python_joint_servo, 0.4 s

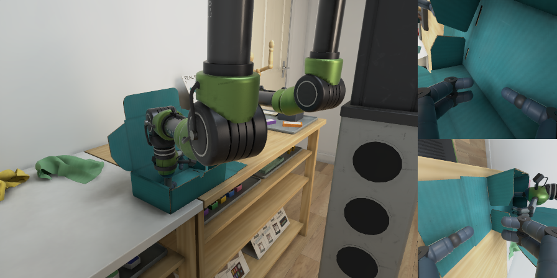R joints 23 -6 92 14 -91 -110, 396 -207 54, 4 82 -57, 3 57 82, 41, tips 0 -29 129, 12 29 130, -12 28 130. L joints -26 -5 91 1 -84 -37, 431 -16 24, 31 -60 -74, -33 66 -67, 42, tips 0 30 129, 12 -29 131, -12 -29 130. Torso joints 757. Base. Camera -161 576 436, 58 -75 -32, -79 -61 -1
right.servo_j([0.394, -0.110, 1.609, 0.250, -1.587, -1.921])
right.gripper.move(0.041)
right.move_thumb(0.000, -0.029, 0.129)
right.move_index(0.012, 0.029, 0.130)
right.move_middle(-0.012, 0.028, 0.130)
left.servo_j([-0.452, -0.091, 1.581, 0.022, -1.458, -0.652])
left.gripper.move(0.042)
left.move_thumb(0.000, 0.030, 0.129)
left.move_index(0.012, -0.029, 0.131)
left.move_middle(-0.012, -0.029, 0.130)
torso.move(0.757)
base.move(0.000, 0.000, 0.000)

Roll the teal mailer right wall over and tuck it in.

right.servo_j([0.427, -0.119, 1.646, 0.049, -1.544, -1.965])
right.move_thumb(0.000, -0.030, 0.129)
right.move_index(0.012, 0.028, 0.131)
left.servo_j([-0.443, -0.095, 1.552, 0.032, -1.417, -0.668])
left.gripper.move(0.060)
left.move_thumb(0.000, 0.051, 0.134)
torso.move(0.756)
